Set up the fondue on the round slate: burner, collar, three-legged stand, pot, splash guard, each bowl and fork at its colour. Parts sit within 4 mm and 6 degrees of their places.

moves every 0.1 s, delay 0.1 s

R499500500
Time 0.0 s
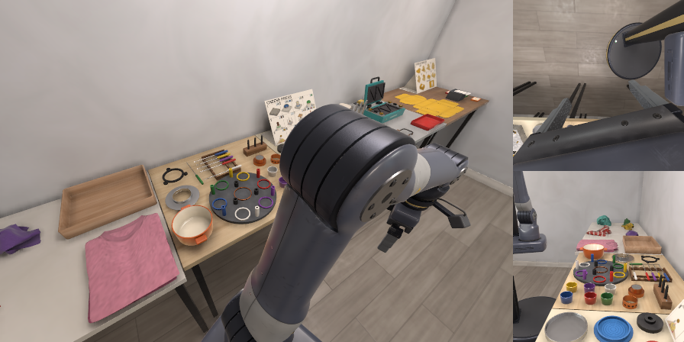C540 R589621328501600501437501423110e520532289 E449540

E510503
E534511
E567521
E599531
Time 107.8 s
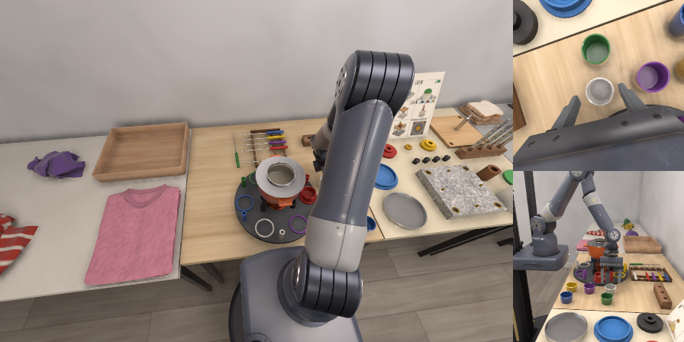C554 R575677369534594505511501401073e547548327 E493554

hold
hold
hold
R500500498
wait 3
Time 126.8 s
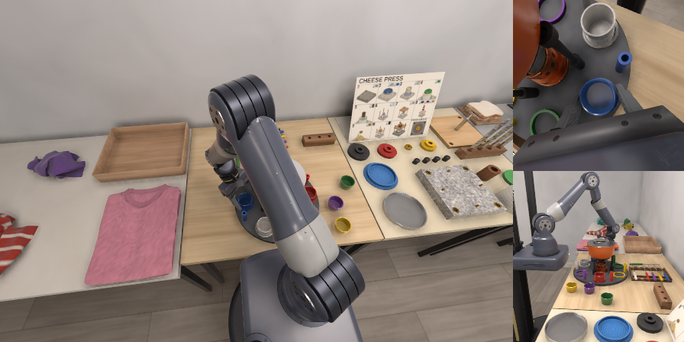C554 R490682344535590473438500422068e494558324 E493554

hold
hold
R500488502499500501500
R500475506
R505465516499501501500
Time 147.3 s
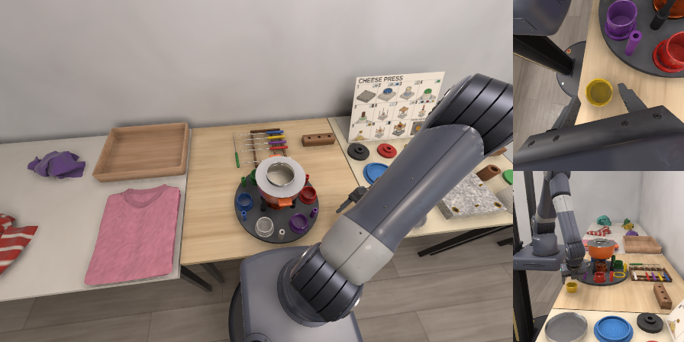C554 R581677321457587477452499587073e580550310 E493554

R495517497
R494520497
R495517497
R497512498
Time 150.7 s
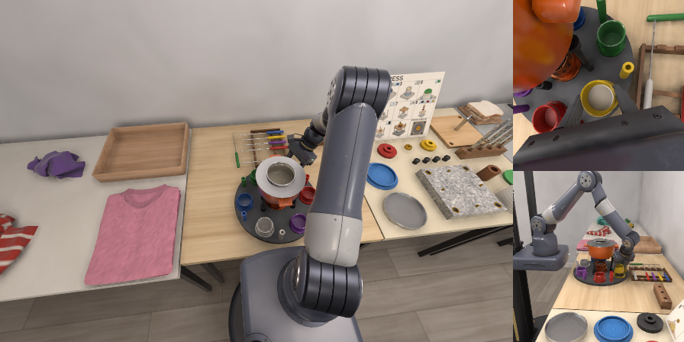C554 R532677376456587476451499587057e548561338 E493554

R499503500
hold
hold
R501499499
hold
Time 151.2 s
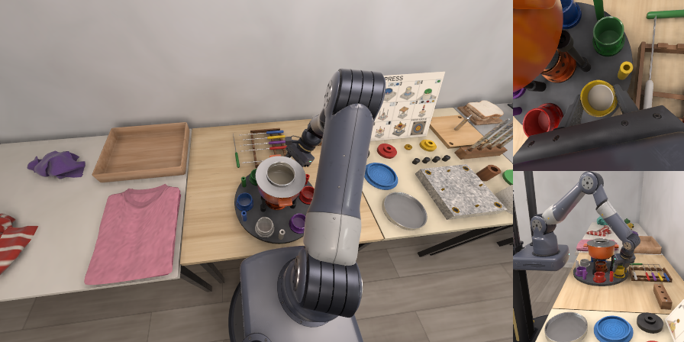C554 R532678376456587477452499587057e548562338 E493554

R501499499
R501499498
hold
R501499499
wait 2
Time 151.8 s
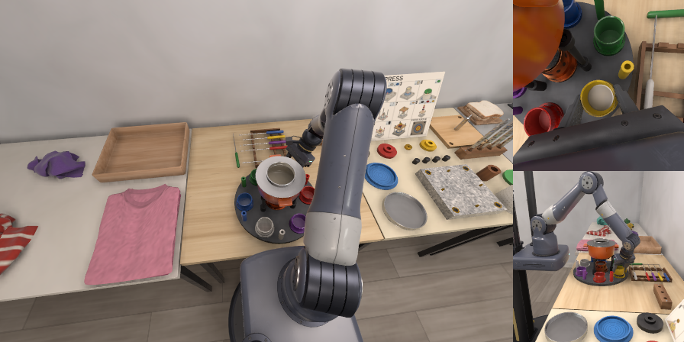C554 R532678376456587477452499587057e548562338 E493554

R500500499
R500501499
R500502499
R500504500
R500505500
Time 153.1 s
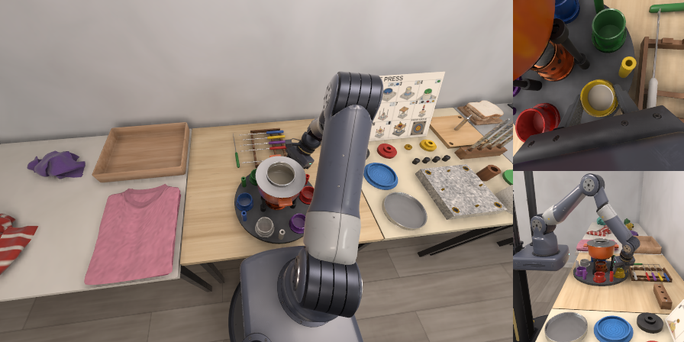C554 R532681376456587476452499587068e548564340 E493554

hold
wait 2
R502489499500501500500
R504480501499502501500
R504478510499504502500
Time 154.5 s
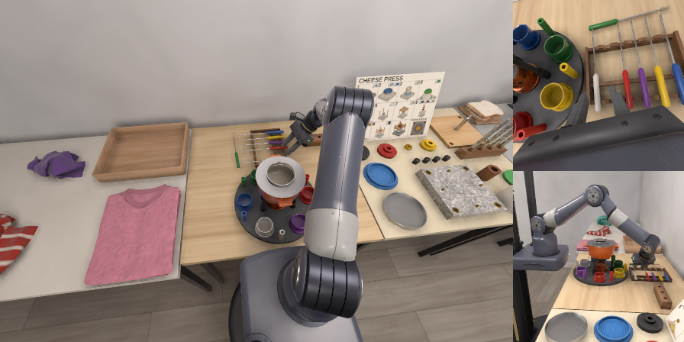C554 R532674412441580487478499598027e552583349 E493554

R495511541500508504500
R496509533500507503500
R497507524500506502500
R498504513
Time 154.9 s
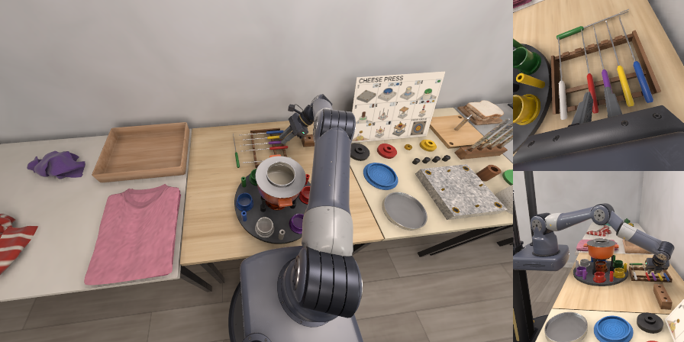C555 R531678426436577493488500599025e552602354 E493554

R499501503501501501500
hold
hold
R494507498
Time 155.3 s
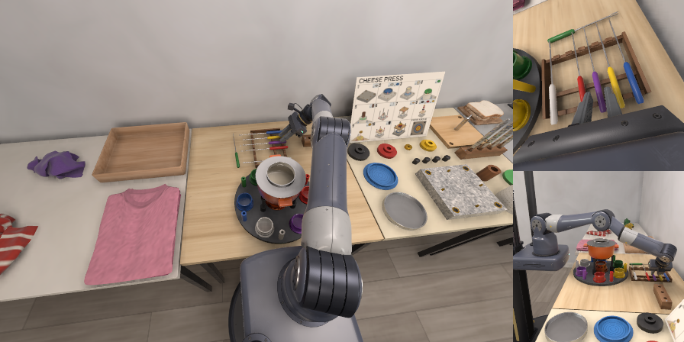C555 R530679428436576494489499599025e552603354 E493554

R488513497
R487515497
R490511498
R493508498
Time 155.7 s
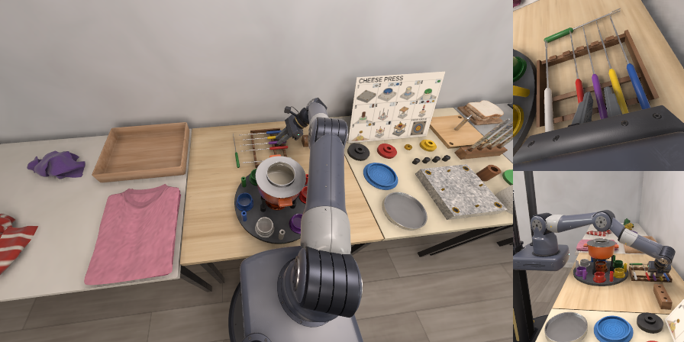C555 R525685427436576494489499599025e550605355 E493554

R495505498
hold
hold
R500499500500500500476
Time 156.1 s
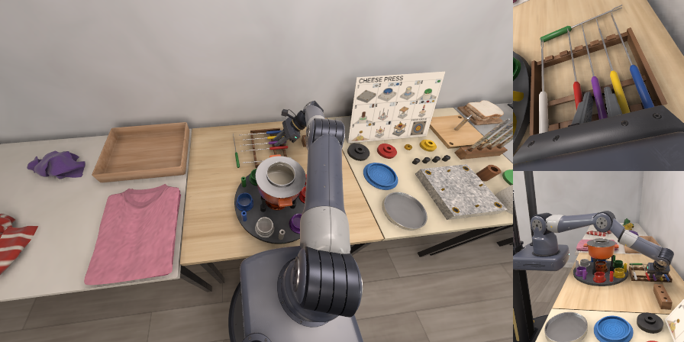C555 R524686427436576494489499599025e549606355 E493554

hold
hold
hold
hold
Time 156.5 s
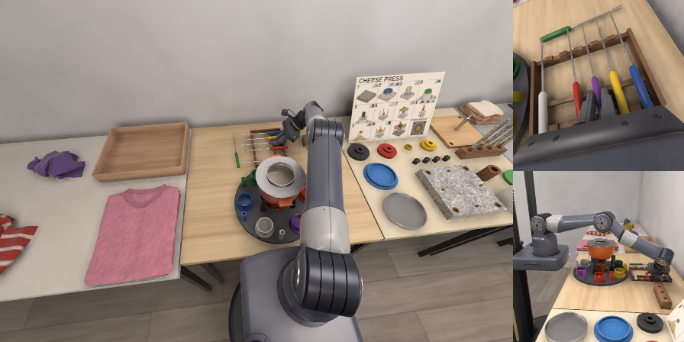C555 R524686427436576494489499599012e549606355 E493554

hold
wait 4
R503488497501500498500
R507476494502500495500
R514468490503499491500
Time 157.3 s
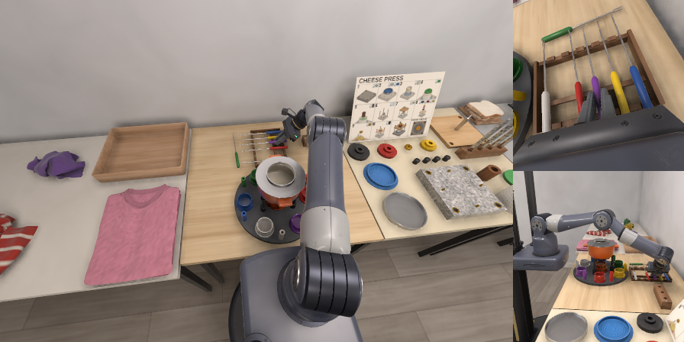C555 R525681426438578495489498599012e549599354 E493554

R520467486504499488500
R526466482505499485500
R529466479505498484500
R531465476505498482500
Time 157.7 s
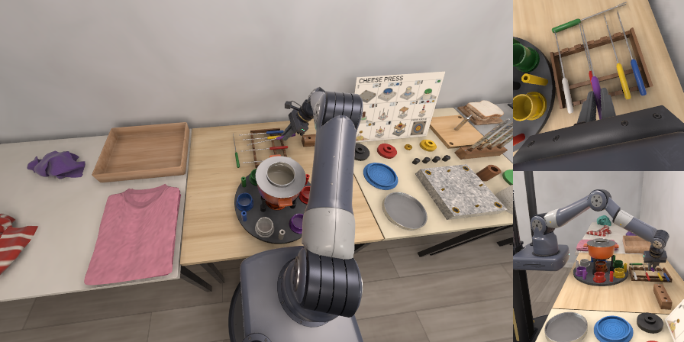C554 R536667419456590500487493599012e549574346 E493554

R532465473505499482500
R533465470505499482500
R533466467505498481500
R530468464505498481500
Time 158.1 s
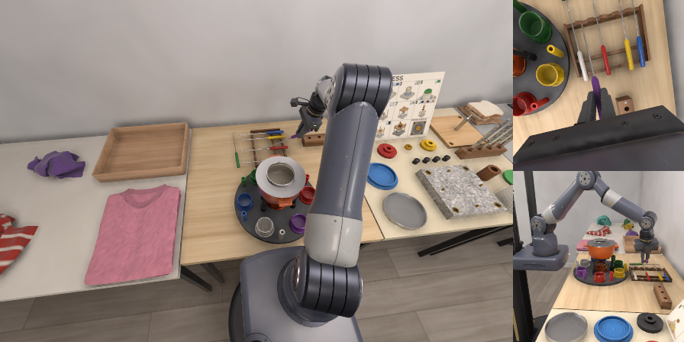C554 R551651404485599508482489598012e547552331 E493554

R526469461505498481500
R522471458505497481500
R518473455505497481500
R511477453504497482500
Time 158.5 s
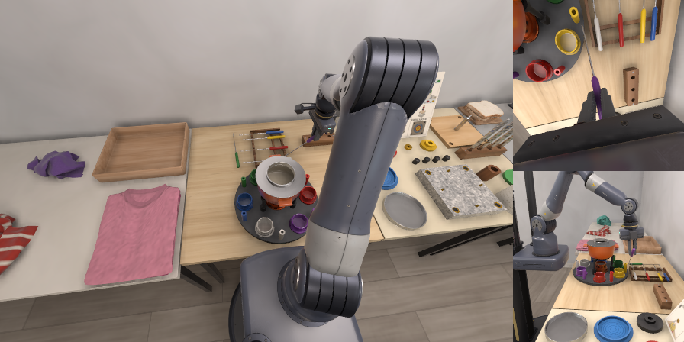C554 R560639386512598516475488596012e542536311 E493554

R507479450504497481500
R503482448504497481500
R500485447504496481500
R497488448503496482500
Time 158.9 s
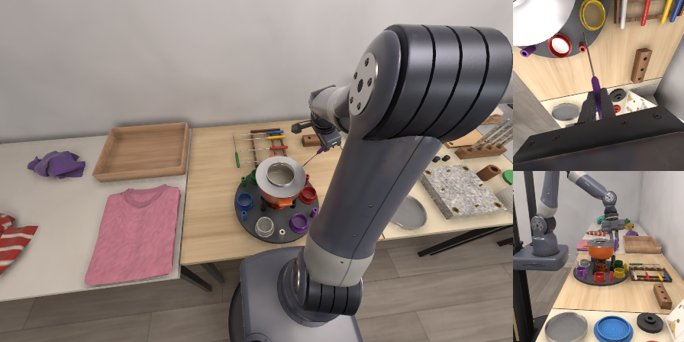C554 R561632363538590523467490594012e536527288 E493554

R495489449503496482500
R495490452503496482500
R494492455503497483500
R493494457503497484500
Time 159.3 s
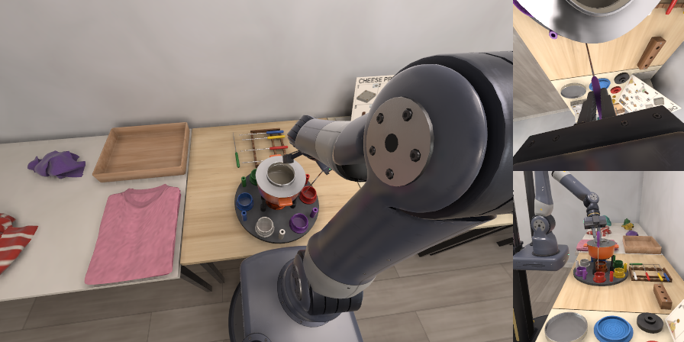C554 R558629343558575530460495591012e534524270 E493554

R494495462503497485500
R495497471502498489500
R496498477502499492500
R498499488501499495500
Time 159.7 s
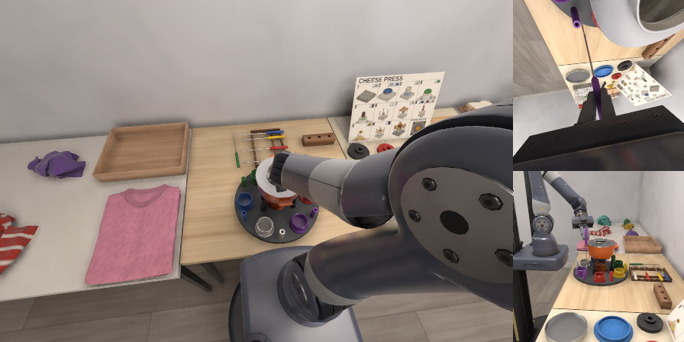C554 R555627332568565534456498590012e536524263 E493554

R500500496
hold
hold
hold
hold
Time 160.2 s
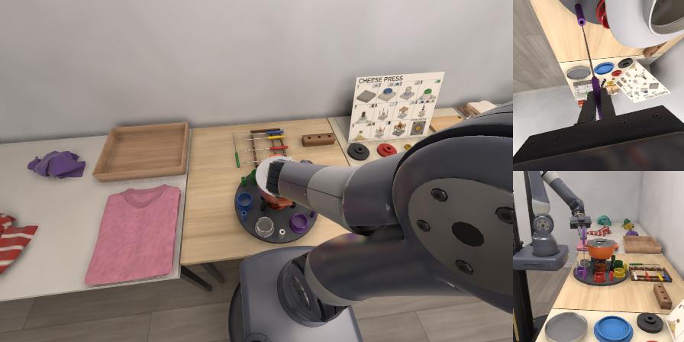C554 R555627331569564535456499590012e536524263 E493554

R501500502
hold
hold
R500500500
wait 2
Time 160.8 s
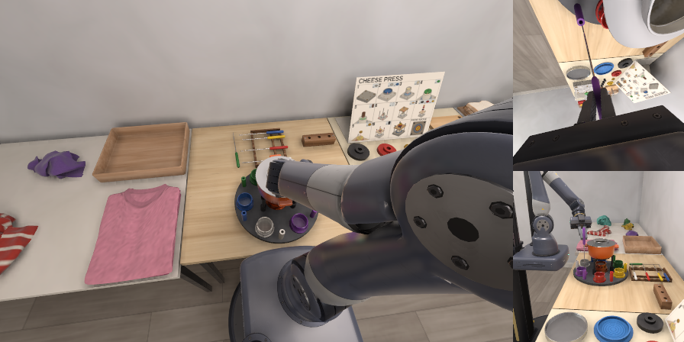C554 R555628331569564535456499590012e536524263 E493554

R500502499
R500503499
R500503499
R501503500
R501502500
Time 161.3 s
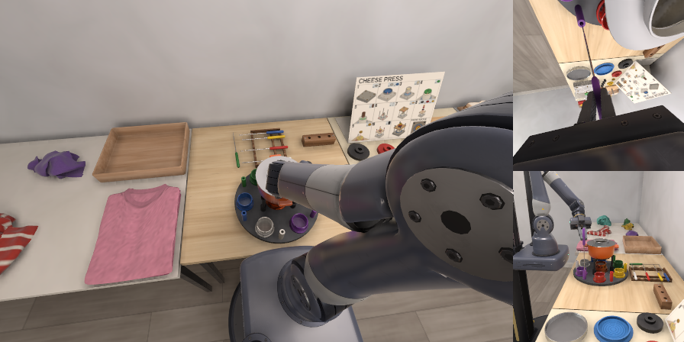C554 R555629331569564535456499590012e535524265 E493554

R500502500
R500502500
R501502500
R501503500
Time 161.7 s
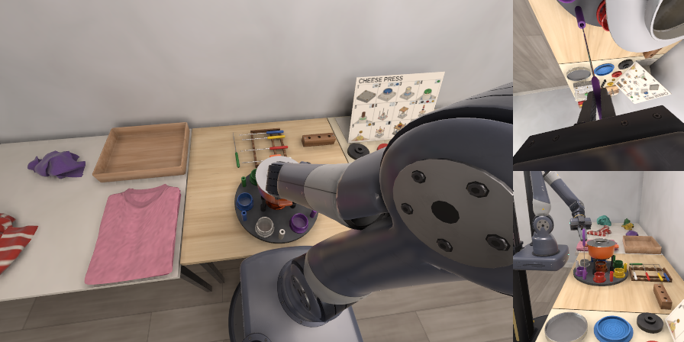C554 R555630331569564535456499590012e534524266 E493554

R501505500
R500504500
hold
hold
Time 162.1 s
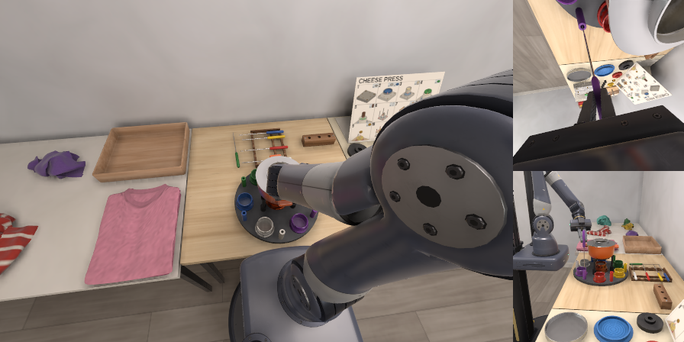C554 R555631331569564535456499590012e534524268 E493554

R501512500
R501523500
R500525500
R500521500
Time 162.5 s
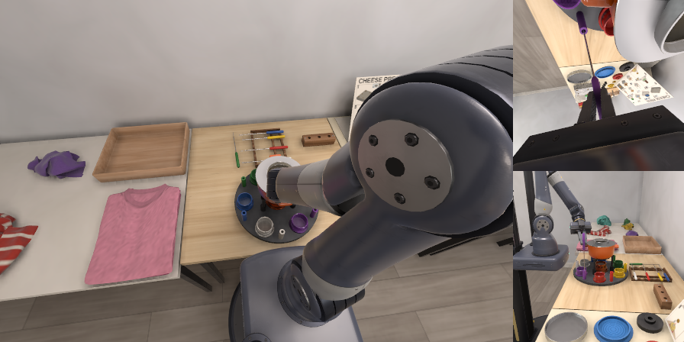C554 R555638331569564535456499590012e529525279 E493554

R501513500
R501507500
hold
hold
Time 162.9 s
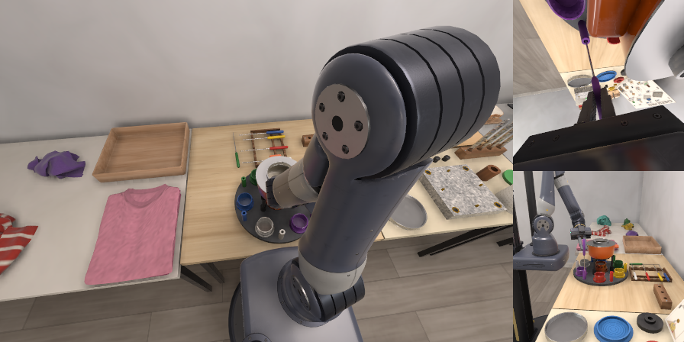C554 R555643331569564535456499590012e526526285 E493554

hold
R500500500500500500522
hold
hold
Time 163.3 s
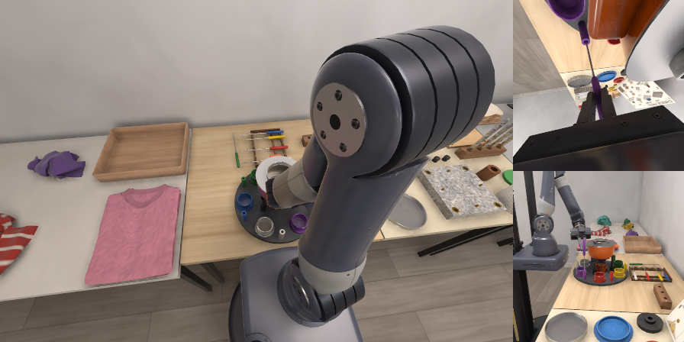C554 R555643331569564535456499590023e526526285 E493554

hold
hold
hold
hold
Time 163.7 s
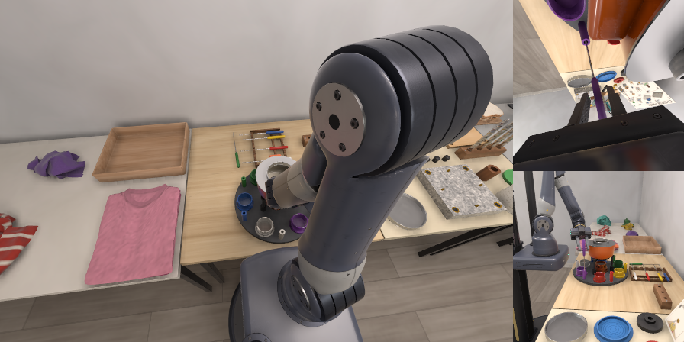C554 R555643331569564535456499590034e526526285 E493554

hold
hold
hold
hold
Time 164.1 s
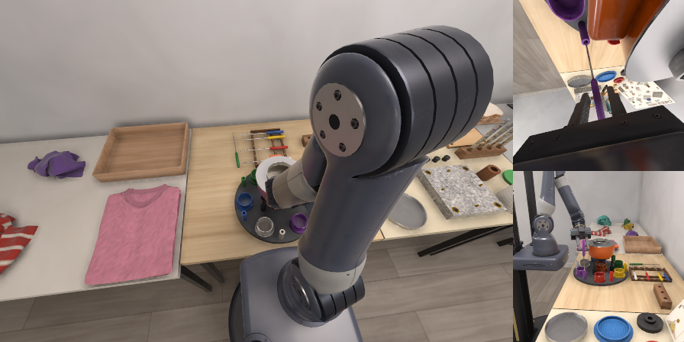C554 R555643331569564535456499590034e526526285 E493554

hold
R491493494499502503500
R480486491497503507500
R473483500495504511500
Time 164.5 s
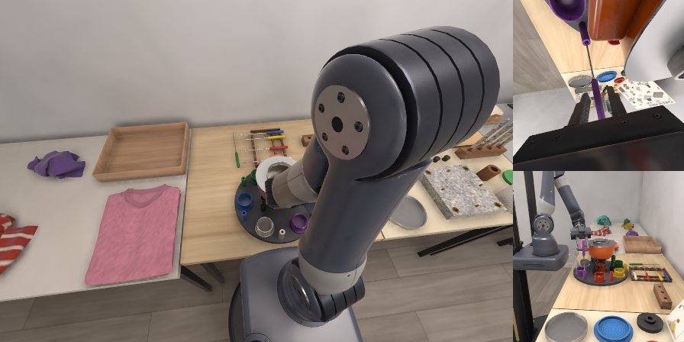C554 R551640329566568532458498591034e529525277 E493554

R472482515493505515500
R472483532492506519500
R473485544491507522475
R475489553490507524500
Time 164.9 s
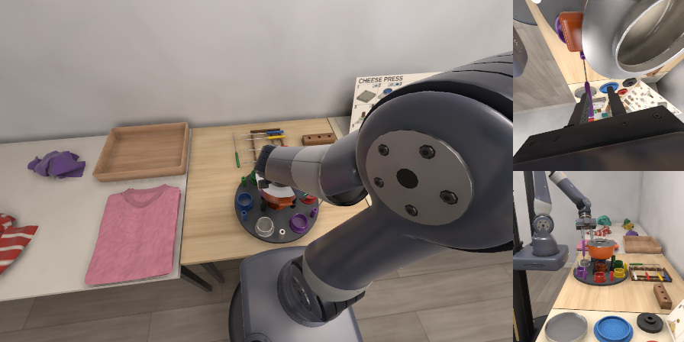C554 R538632341547586518466499594032e532524274 E493554

R477493558490507525500
R479501561490507526500
R481509560490506527500
R483520558490507527500
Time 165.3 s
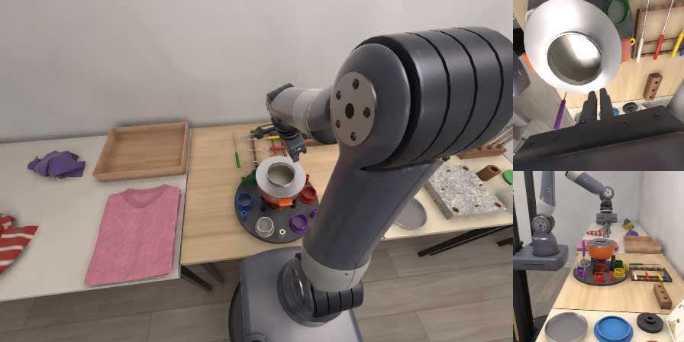C554 R530631363517599502475502597008e531529296 E493554

R484531553491507526500
R485542545491507525500
R487549538492506525500
R488554531492506524500
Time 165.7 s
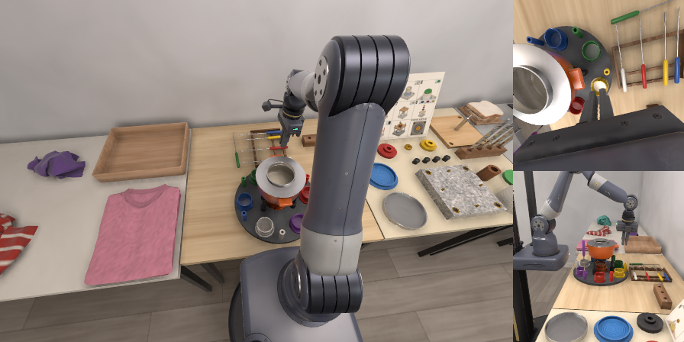C554 R524646385478597489483508598008e536546325 E493554

R490556525493506522500
R491554521493506519500
R492551517494505517500
R493540512495504514500
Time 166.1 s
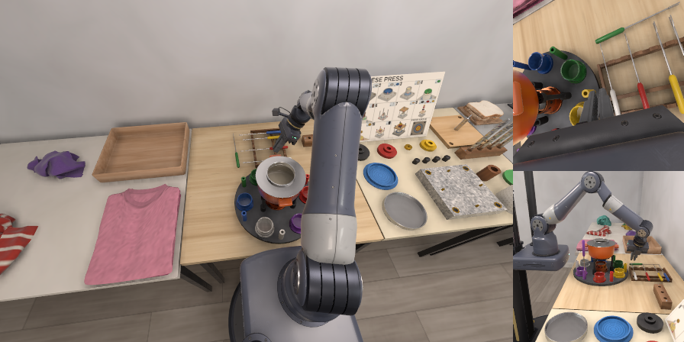C555 R519671398446582482488514598008e543570344 E493554

R495529507496503511500
R498515503498502506500
hold
hold
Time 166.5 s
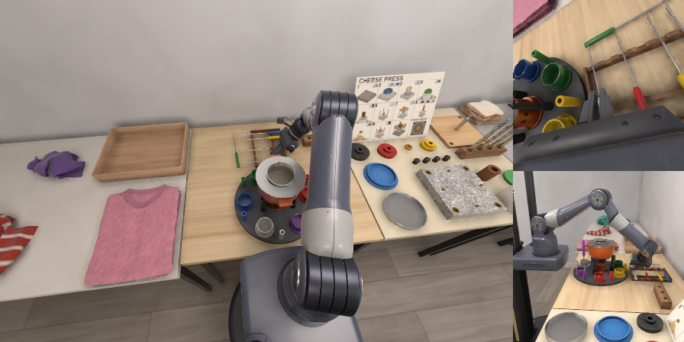C555 R518679401437575480489516598008e546580349 E493554

hold
hold
hold
R499499499
R499499498
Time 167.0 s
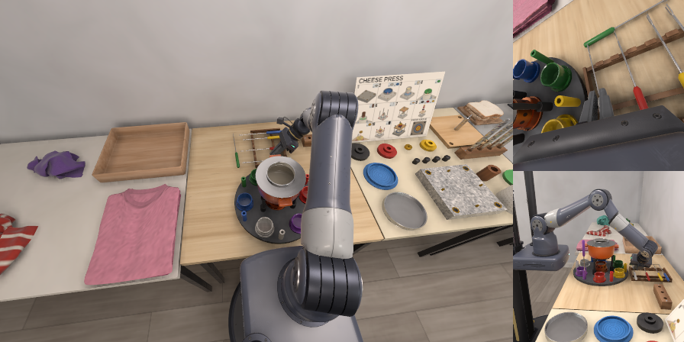C554 R518679400437575481489516598008e546580349 E493554

hold
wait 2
R500500499
R498501498
R497503497
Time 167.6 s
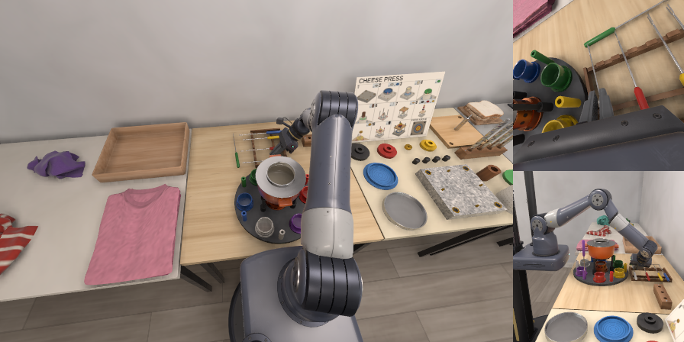C554 R517680400437575480489516598008e546580349 E493554

R497504498
R497504498
R497503498
R497503498
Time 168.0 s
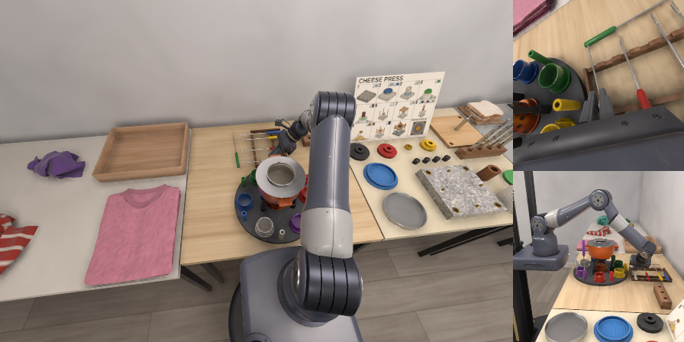C554 R516681399437575481489516598008e545581349 E493554

R497504498
R496504498
R496504498
R497504498
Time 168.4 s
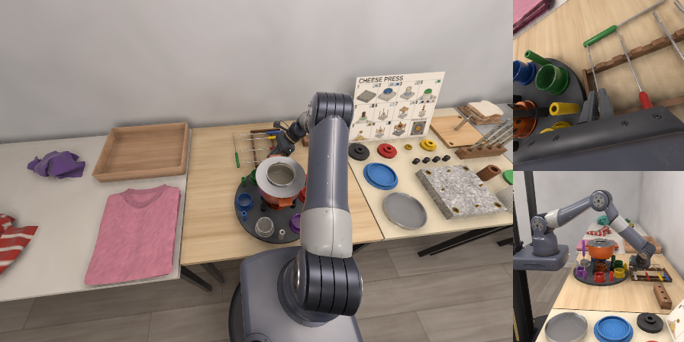C554 R514683399437575481489516598008e544582350 E493554

R497503498
R497503498
R497503498
hold
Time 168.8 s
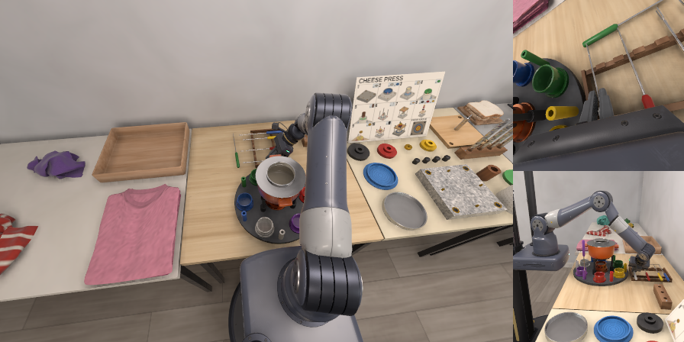C554 R513685398437575480489516598008e543582350 E493554

hold
R500499499500500500493
hold
hold
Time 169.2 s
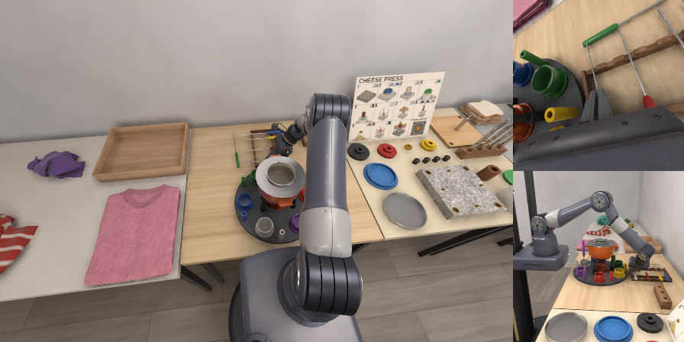C554 R513685398437575480489517598003e543582350 E493554

hold
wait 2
R498488498501499496500
R494476496502499491500
R489463492503499486500
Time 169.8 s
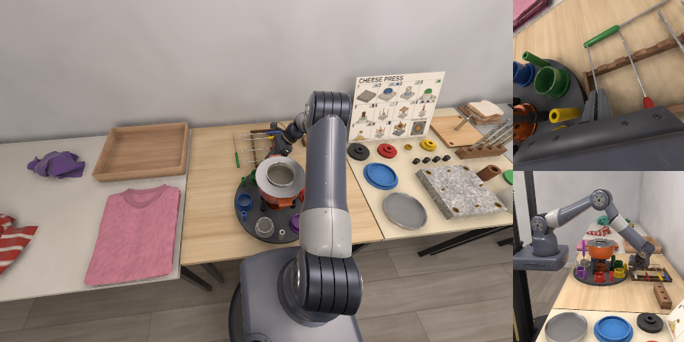C555 R512681398442579481490516598003e541576348 E493554

R485456487503498482500
R483454483503498481500
R482456479503498481500
R482460473503498482500
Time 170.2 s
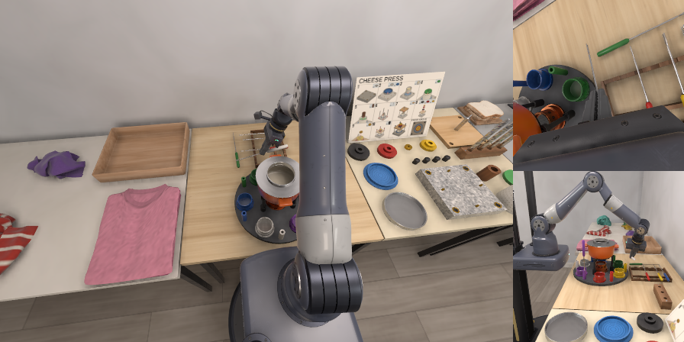C554 R504662391466593484492514599003e529555334 E493554

R482463467503498481500
R484467461503498481500
R485471458503498481500
R487473454503498481500
